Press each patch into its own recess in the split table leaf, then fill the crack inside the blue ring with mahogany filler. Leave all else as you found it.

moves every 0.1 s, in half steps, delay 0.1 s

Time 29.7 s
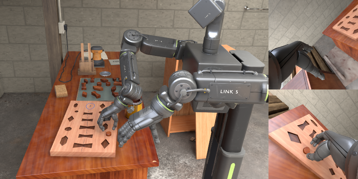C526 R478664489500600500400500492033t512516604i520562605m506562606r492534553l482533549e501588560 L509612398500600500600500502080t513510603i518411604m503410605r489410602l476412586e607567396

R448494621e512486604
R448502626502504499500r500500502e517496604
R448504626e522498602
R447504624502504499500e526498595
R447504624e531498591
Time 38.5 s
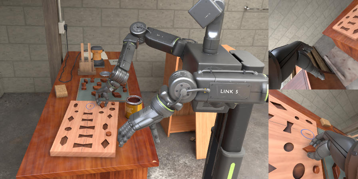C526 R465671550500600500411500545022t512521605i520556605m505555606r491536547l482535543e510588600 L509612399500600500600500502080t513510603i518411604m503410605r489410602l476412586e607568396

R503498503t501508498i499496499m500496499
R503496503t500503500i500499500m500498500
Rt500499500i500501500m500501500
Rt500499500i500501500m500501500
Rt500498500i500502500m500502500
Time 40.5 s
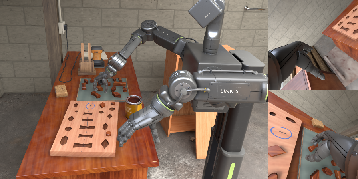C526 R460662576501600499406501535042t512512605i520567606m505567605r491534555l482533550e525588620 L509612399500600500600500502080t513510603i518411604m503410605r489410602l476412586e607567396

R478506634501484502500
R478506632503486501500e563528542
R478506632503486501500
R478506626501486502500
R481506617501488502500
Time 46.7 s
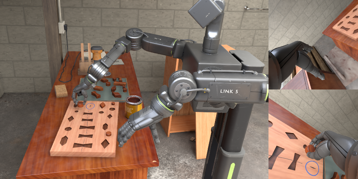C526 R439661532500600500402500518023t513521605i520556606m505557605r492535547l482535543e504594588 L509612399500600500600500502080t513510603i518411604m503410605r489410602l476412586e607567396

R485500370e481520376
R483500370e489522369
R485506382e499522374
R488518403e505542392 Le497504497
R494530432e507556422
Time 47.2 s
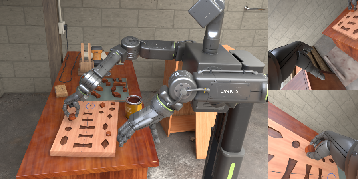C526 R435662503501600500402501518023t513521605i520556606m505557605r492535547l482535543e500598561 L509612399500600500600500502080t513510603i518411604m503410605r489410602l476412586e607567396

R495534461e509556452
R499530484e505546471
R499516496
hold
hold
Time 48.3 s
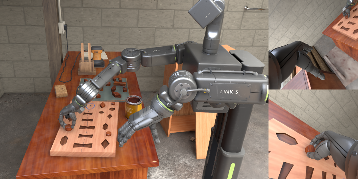C526 R434668493500600500402500517023t513521605i520556606m505557605r492536547l482535543e501608550 L509612399500600500600500502080t513510603i518411604m503410605r489410602l476412586e607568396

hold
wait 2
R498498507
R496498512
R496500512e501514502
R498502507e502520499
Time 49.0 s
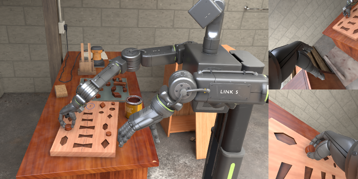C526 R433668494500600500402500517023t512521605i520556606m505557605r491536547l482535543e501608551 L509612399500600500600500502080t513510603i518411604m503410605r489410602l476412586e607568396

R501504504e501522496
R503506503e500518494
R503506503e501516496
R503506503e500516494
Re501512496
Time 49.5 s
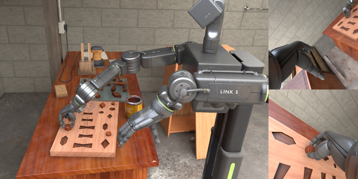C526 R433669495500600500402500517023t512521605i520556606m505557605r491536547l482535543e501611551 L509612399500600500600500502080t513510603i518411604m503410605r489410602l476412586e607568396

hold
hold
R503502501
R503506501
R503508501t502514497i498492498
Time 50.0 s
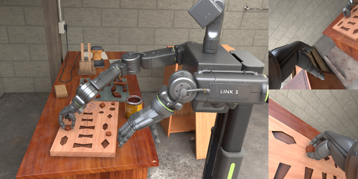C526 R433670495500600500402500517023t512521605i520556606m505557605r491536547l482535543e502613551 L509612399500600500600500502080t513510603i518411604m503410605r489410602l476412586e607568396

R501506504
R501502504
R501498504t502510498i499494499m500496499
Rt500504500i500498500m500499500
Rt500499500i500501500m500501500
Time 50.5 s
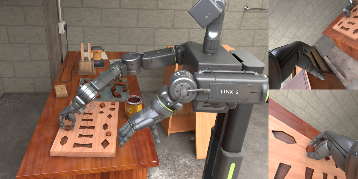C526 R432670495500600500402500517024t513520605i520557606m505557605r491536547l482535543e502613551 L509612399500600500600500502080t513510603i518411604m503410605r489410602l476412586e607568396

Rm500501500
Rt500499500i500502500m500502500
Rt500498500i500503500m500503500
Rt500495500i500507500m500506500r500499501l500500501
Ri500505500m500504500r500500503l501498502
Rt500498499i500503499r500500504l500499503
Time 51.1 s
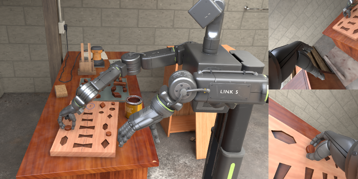C526 R432671495500600500402500517034t512516605i520562606m505562605r491536548l482535543e502613551 L509612399500600500600500502080t513510603i518411604m503410605r489410602l476412586e607568396

Rr500499503l501498504
Rr501498504l500500505
hold
R503494501r500499503
R503472503
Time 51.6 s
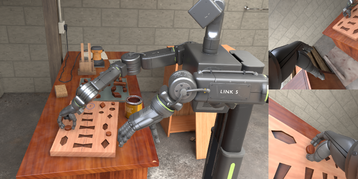C526 R432671495500600500402500517036t512515604i520564605m505563605r492534554l482533549e502613551 L509612399500600500600500502080t513510603i518411604m503410605r489410602l476412586e607568396

R506448511r500500502
R519444544500502500500t500501500i500499500
R534456581e487454598
R545476612500504500500e493436621
R550492627e504426623 Le499500498
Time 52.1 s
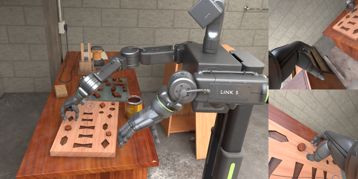C526 R436661506499600500402499518035t512515604i520563605m505563605r492534556l482533550e500605566 L509612399500600500600500502080t513510603i518411604m503410605r489410602l476412586e607568396

R553502630501504497500e516442621
R553506630501504496500e524466621 Le496496501
R552506628501504496500e535480621
R550504629
R551506631501504497500
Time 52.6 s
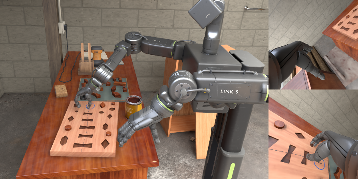C526 R447662533499600500402499521035t512515604i520563605m505563605r492534556l482533550e505597593 L509612399500600500600500502080t513510603i518411604m503410605r489410602l476412586e607567396

R553504630
R553504630501504497500e565498604
R552504628499504498500e575498603
R550506629499504498500e581498595
R550506629
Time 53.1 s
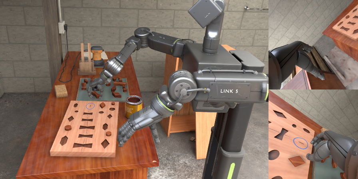C526 R458663560500600500403500523035t512515604i520563605m505563605r492534556l482533550e520596616 L509612399500600500600500502080t513510603i518411604m503410605r489410602l476412586e607567396

R552506628501504497500
R552504626502504499500
R552504626
R549504625500504500500
R547504619
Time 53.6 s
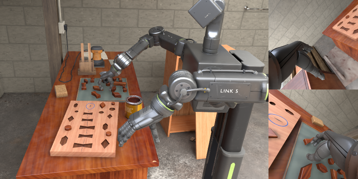C526 R468664588500600500403500526035t512515604i520563605m505563605r492534556l482533550e543599634 L509612399500600500600500502080t513510603i518411604m503410605r489410602l476412586e607567396

R544504610500504500500
R537502589
R527502567
R517500538
hold
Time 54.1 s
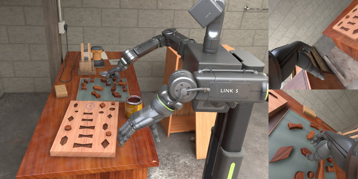C526 R475665605500600500404500527035t512515604i520563605m505563605r492534556l482533550e559602639 L509612399500600500600500502080t513510603i518411604m503410605r489410602l476412586e607567396

hold
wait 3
R501498497
hold
hold
hold
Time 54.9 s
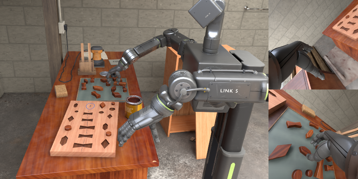C526 R476665606500600500404500527035t512515604i520563605m505563605r492534556l482533550e560602639 L509612399500600500600500502080t513510603i518411604m503410605r489410602l476412586e607567396

R502520499499502498500
R502538499
R504546499
R504536499
R502524499
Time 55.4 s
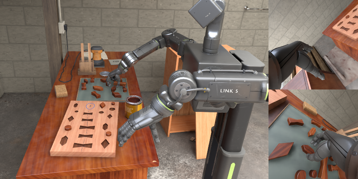C526 R476672606501600500404501528035t512515604i520563605m505563605r492534556l482533550e558603639 L509612399500600500600500502080t513510603i518411604m503410605r489410602l476412586e607567396

R502514499
hold
hold
hold
Rt500502500i500498500m500497500
Rt500504500i500496500m500495500
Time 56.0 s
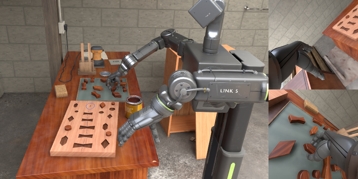C526 R476673606501600500404501528034t512516604i520562605m505563605r492534556l482533550e557603639 L509612399500600500600500502080t513510603i518411604m503410605r489410602l476412586e607567396

Rt500504500m500495500
Rt500504500i500496500m500495500
Rt500504500i500496500m500495500
Ri500496500m500495500
Rt500504500i500496500m500495500
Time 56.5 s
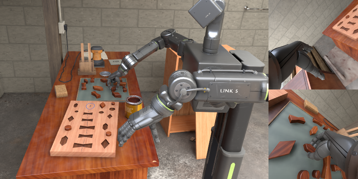C526 R476673606501600500404501528022t513521604i520557605m505555605r492534556l482533550e557603639 L509612399500600500600500502080t513510603i518411604m503410605r489410602l476412586e607567396

Rt500504500i500496500m500495500
Rt500499500i500496500m500500499
Rt500504499i500499500m500497499r500500499
Rt501511498i499498499m500495498r500500498l501500499
Rt502517495i499496498m500493497r500500497l501500498
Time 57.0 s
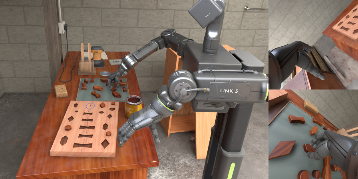C526 R476673606501600500404501528019t513522604i520554605m505553606r492534555l482533549e557603639 L509612399500600500600500502080t513510603i518411604m503410605r489410602l476412586e607567396

R503496501i499494498m500493497
R503480501i499492498m500491497r500500498l500500498
R501458497t500514496r500500498l500500498
R501434478r500500498
R500422451500496500500
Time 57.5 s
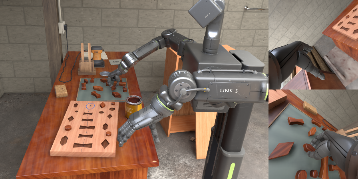C526 R476668605501600500404501528017t513523604i520554605m506552606r492533551l482533546e559602639 L509612399500600500600500502080t513510603i518411604m503410605r489410602l476412586e607567396

R501442417500492500500t501515496i499493498r500500498l500500498e464482489
R500468390500490500500e436482480
R502492375500488500500e415484468
R501500368500488500500r500501498l500501498e407484462
R501500368500488500500e402484453
